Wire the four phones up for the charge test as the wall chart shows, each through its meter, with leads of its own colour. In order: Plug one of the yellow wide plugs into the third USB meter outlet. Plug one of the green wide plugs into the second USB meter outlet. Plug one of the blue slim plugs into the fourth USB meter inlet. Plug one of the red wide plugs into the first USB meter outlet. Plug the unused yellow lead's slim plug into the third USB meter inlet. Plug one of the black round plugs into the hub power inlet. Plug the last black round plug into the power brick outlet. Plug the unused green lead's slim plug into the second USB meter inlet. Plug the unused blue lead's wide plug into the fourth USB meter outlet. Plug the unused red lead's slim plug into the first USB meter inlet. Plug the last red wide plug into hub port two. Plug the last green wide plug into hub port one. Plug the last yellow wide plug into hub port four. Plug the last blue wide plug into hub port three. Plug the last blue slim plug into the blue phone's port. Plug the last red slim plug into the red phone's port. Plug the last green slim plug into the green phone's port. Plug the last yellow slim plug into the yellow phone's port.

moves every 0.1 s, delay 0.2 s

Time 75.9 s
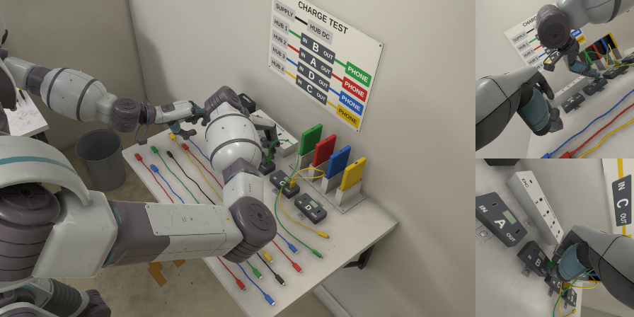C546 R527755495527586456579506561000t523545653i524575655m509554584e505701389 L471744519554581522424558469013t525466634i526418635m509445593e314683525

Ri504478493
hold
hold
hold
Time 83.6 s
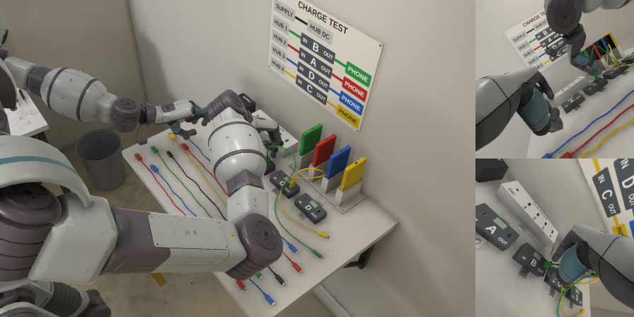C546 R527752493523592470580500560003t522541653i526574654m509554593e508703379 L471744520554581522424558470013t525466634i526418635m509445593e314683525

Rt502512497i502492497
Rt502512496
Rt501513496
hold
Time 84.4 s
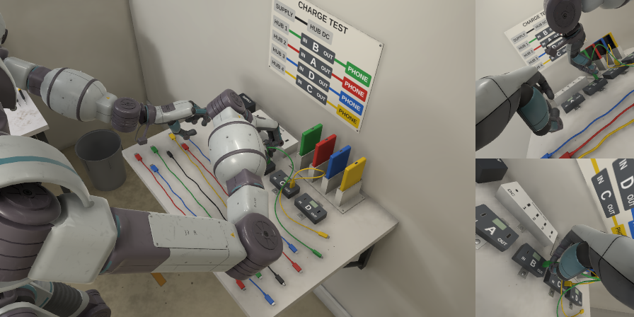C546 R527751493523593470580499559000t523551652i528570652m509554593e508703379 L471744520554581522424558469013t525466634i526418635m509445593e314683525

hold
hold
hold
R499503499499502500500
R499504499499506500500
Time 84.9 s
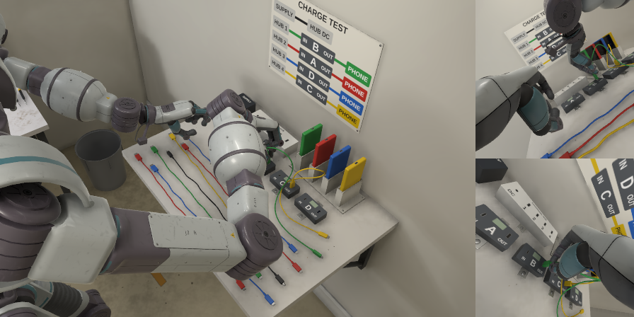C546 R527751493523593470580499560000t523552652i528571653m509554593e508703379 L471744520554581522424558469013t525466634i526418635m509445593e314683525

R499505500500508501500
R499505500500502501500
R499506499499494500500
R499506497499489500500t502508497i500496499
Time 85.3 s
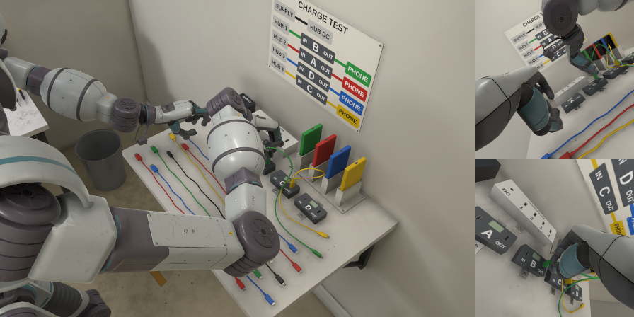C546 R527751493521593469584499554000t523552652i528571653m509554593e507704381 L471744520554581522424558469013t525466634i526418635m509445593e314683525

R499507497499489501500t502509497
R500507498499497501500t502510497
R500508499499505501500
R499509500499506501500t504510497e497502506
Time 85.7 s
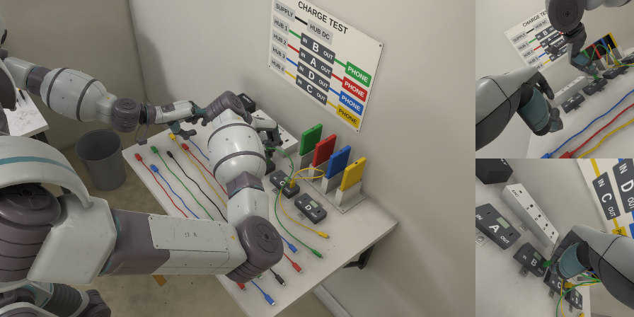C546 R527751493525592471577499564000t523552652i527571653m509554593e508704378 L471744519554581522424558470013t525466634i526418635m509445593e314683525

R499510499i500497499
R499512498
R500512497
R500509498
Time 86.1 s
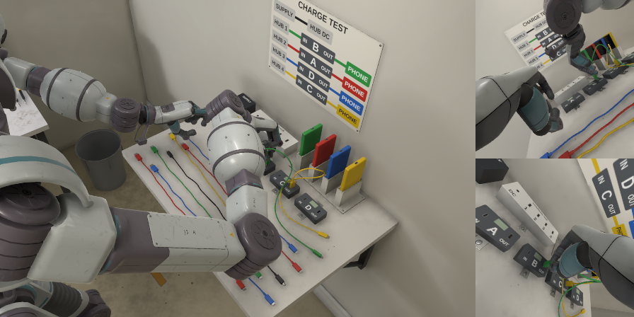C546 R527752493523593470581499559000t523554652i527572653m509554593e508704380 L471745519554581522424558469013t525466634i526418635m509445593e314683525

hold
hold
hold
hold
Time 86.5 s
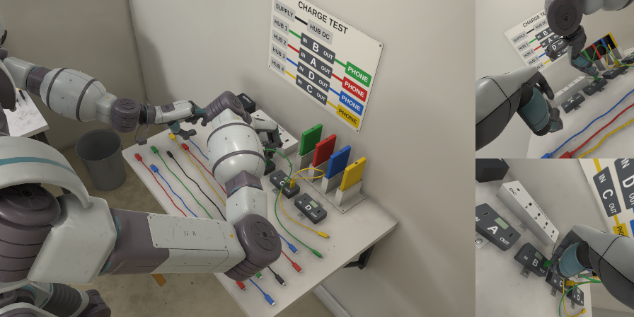C546 R527753493523593470581499559000t523554652i527572653m509554593e508704379 L471744519554581522424558470013t525466634i526418635m509445593e314683525

R500506499t498481501i497506503
R500504500t498474501i496511503
R500503500t498471501i495517503
R501503499t500487500i495518501
Rt500498500i497508500
